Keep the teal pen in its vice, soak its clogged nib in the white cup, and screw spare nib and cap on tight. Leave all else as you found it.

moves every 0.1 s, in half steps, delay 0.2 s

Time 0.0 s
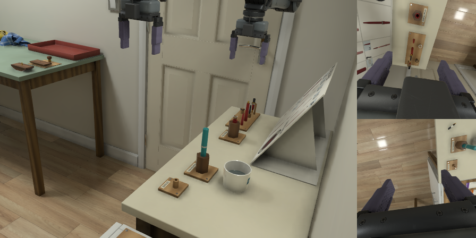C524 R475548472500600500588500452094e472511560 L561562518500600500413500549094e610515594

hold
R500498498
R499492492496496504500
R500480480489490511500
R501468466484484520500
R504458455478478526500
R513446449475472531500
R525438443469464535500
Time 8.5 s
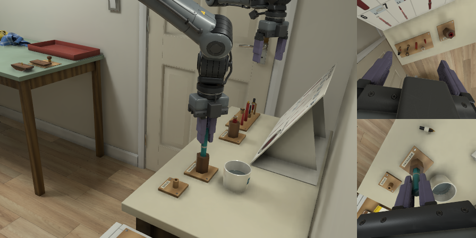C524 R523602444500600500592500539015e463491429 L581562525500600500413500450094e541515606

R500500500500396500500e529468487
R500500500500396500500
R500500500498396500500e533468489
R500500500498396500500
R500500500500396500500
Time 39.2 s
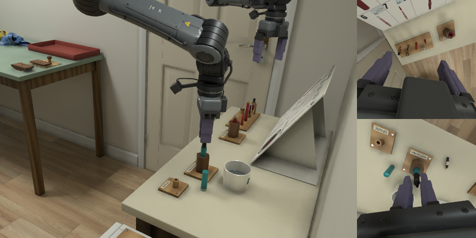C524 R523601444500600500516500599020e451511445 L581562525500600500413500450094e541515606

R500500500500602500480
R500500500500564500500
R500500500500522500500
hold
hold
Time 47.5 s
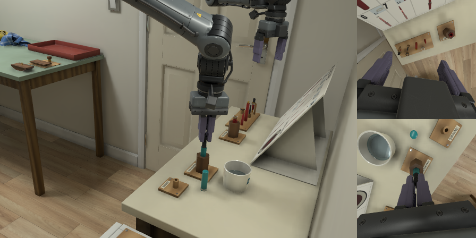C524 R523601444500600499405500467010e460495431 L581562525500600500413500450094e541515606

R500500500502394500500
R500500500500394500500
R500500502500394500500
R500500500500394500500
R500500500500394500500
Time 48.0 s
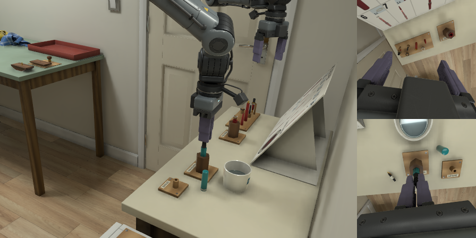C524 R523601444500600500478500402010e466487426 L581562525500600500413500450094e541515606

R500500500500396500500
R500500500500396500500
R500498500500402502500
R500494500500438502500e510488497
R502490500
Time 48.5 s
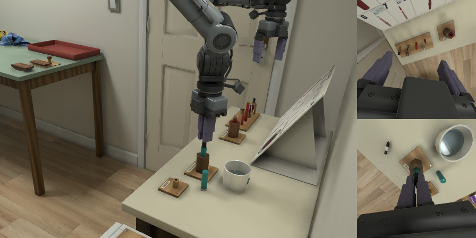C524 R523601444500600499571499430010e475478424 L581562525500600500413500450094e541515606

R498486500
R502480500
R500482500
R500488500
R500494500
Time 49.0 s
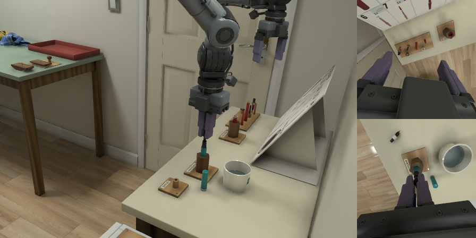C524 R523597444500600500582500443010e473476423 L581562525500600500413500450094e541515606

R500498500
hold
hold
R511498491502508496500
R524498480505518491500
R543500464509534487500
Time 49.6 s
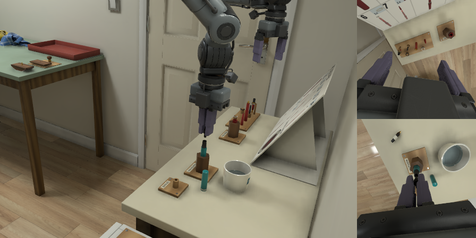C524 R524596444500600500582500442010e473476422 L581562525500600500413500450094e541515606

R558506454510548481500
R562520452514552481500
R556532454516550482500
R545530466513538485500
R528520477507526489500
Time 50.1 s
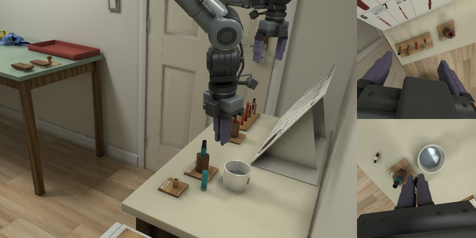C524 R537598433515599507554498416010e470482425 L581562525500600500413500450094e542515606

R513510491504512496500
R504502498
R500500500500500500500
hold
R500502502
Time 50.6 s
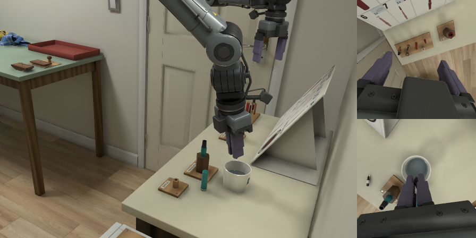C524 R542602429523597509539500408010e470485426 L581562525500600500413500450094e541515606

R502510502
R504520504
R508536503
R513550505
R515558507
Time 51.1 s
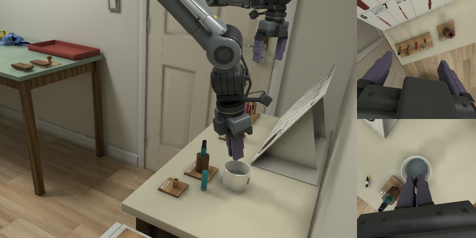C524 R543605430523597510539500408010e473488429 L581562525500600500413500450094e542515606

R513558507
R511548505
R508538503
R506524501
R504512502
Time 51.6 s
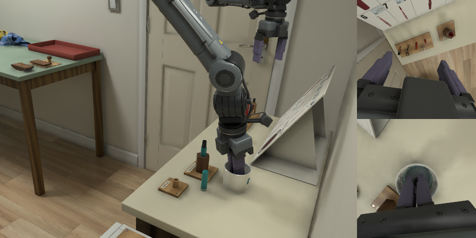C524 R546619431523597510539500408010e481496437 L581562525500600500413500450094e542515606

hold
R500502500
hold
hold
R500500500500500500510
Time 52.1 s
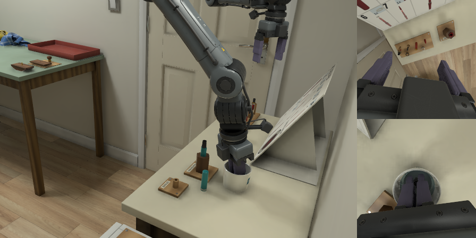C524 R547623431523597509539500408010e484499441 L581562525500600500413500450094e541515606

R500500500500500500507
hold
hold
hold
hold
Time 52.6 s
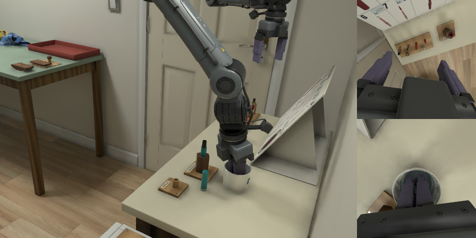C524 R547623431523597509539500408015e484499441 L581562525500600500413500450094e541515606

R500496498
R498486498
R492472499500500500510
R484454502500502502500
R479442510500506504500
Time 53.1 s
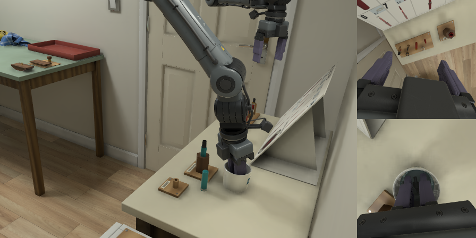C524 R547621431523597509539500408017e483498439 L581562525500600500413500450094e541515606

R472452539501516508500
R463472572501524514500
R457490595500530518500
R456502605498536520500
R456510605496536520500
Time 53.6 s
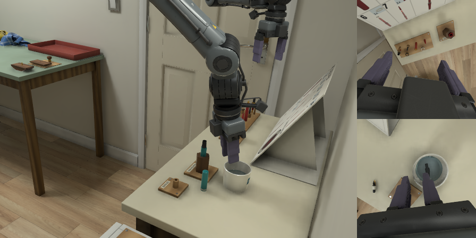C524 R539609442516599506525502403027e471492431 L581562525500600500413500450094e541515606

R459514598496532518500
R471516571497526514500
R480514544497516510500
R492506521498508504500
R497502508
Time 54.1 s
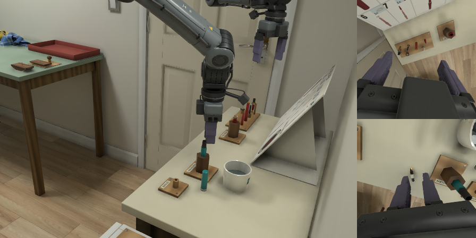C524 R528612466501600501496501400027e472501438 L581562525500600500413500450094e542515606

hold
hold
hold
R500512498
R502526498
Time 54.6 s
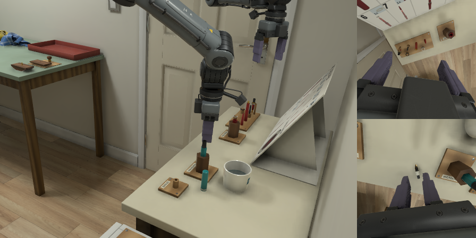C524 R527613468500600500494500400027e472501438 L581562525500600500413500450094e541515606

R502540500500498500500
R500550500
R500548500
R500536500
R500524500
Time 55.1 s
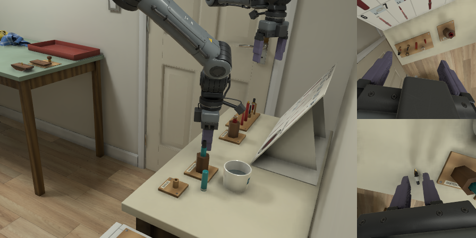C524 R528622468500600500495500400027e475506443 L581562525500600500413500450094e542515606

R500514500
hold
hold
R500500500500498500474
hold
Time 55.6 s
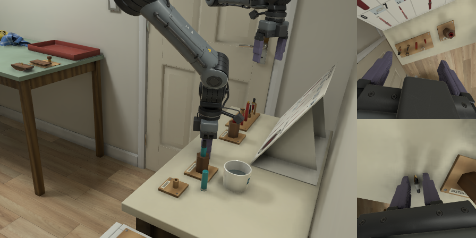C524 R528627468500600500495500400027e476507445 L581562525500600500413500450094e541515606

R500500500
hold
hold
hold
hold
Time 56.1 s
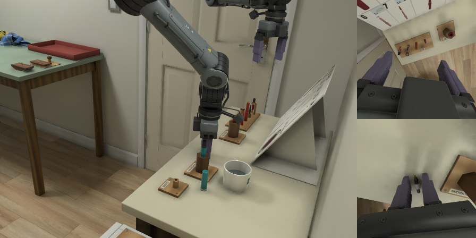C524 R528627468500600500496500400017e476507445 L581562525500600500413500450094e541515606

hold
hold
hold
R500490500
R500476498
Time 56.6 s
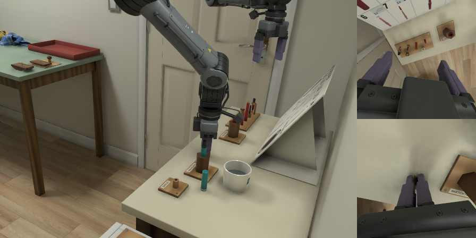C524 R528627468500600500496500400010e476507445 L581562525500600500413500450094e541515606

R497458492503498490500
R493444489506492477500
R484438483510486461500
R482436480513480445500
R482434476514480436500
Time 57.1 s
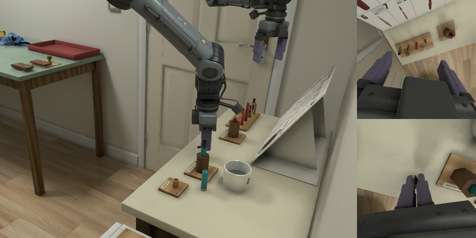C524 R527617466512599503500503400010e461499434 L581562525500600500413500450094e541515606

R485436473511482431500
R495444468511484429500
R499456466511488429500
R506464461511494429500
R506468461511496431500
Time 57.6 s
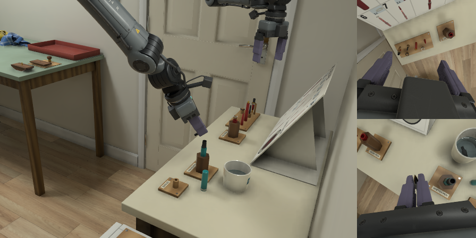C524 R523600459564574520521508403010e430491431 L580562525500600500413500450094e541515606

R504468459511496431500
R504470461510498433500
R501478468508498441500
R498488476508498453500
R497504486505500469500
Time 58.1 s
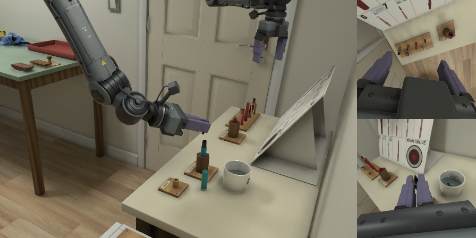C524 R525592448593525528528503404010e428503442 L581562525500600500413500450094e541515606

R497518494503502486500
R498518500
R500514500
hold
hold
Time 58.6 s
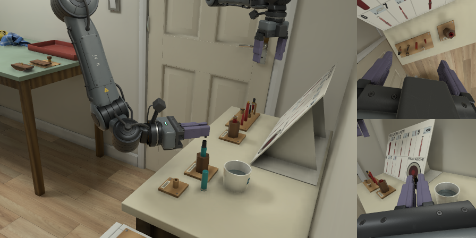C524 R524593445596500529529500404010e438518457 L581562525500600500413500450094e542515606

hold
hold
R500504500
R498508500
R500510502
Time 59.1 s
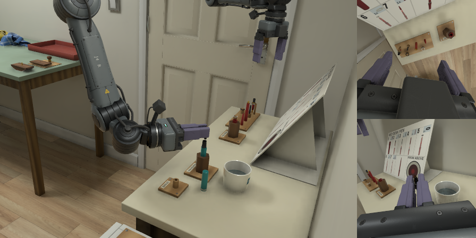C524 R525594445596500529529500404010e438518457 L581562525500600500413500450094e541515606

R500512500
R500512500
R500510502
R500510500
hold
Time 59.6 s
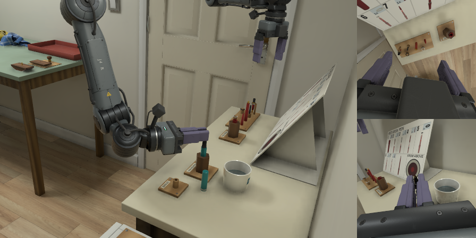C524 R524597445596500529529500404010e442520460 L581562525500600500413500450094e541515606

hold
hold
R500500500500500500500
hold
hold
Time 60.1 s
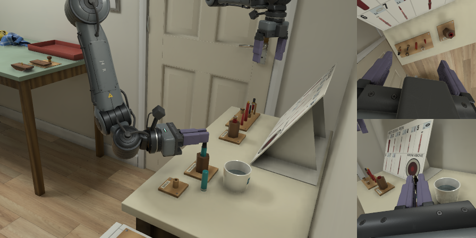C524 R524597445596500529529500404010e443521461 L581562525500600500413500450094e541515606

hold
R500500500500500500517
hold
hold
hold
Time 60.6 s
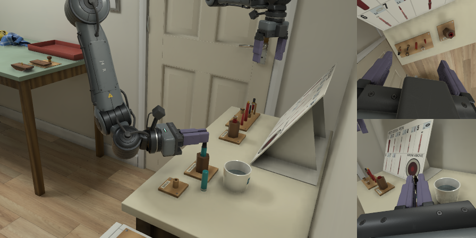C524 R524597445596500529529500404010e443521461 L581562525500600500413500450094e541515606

hold
hold
R500500500500500502500
R502502500497500510500
R504504500494498521500
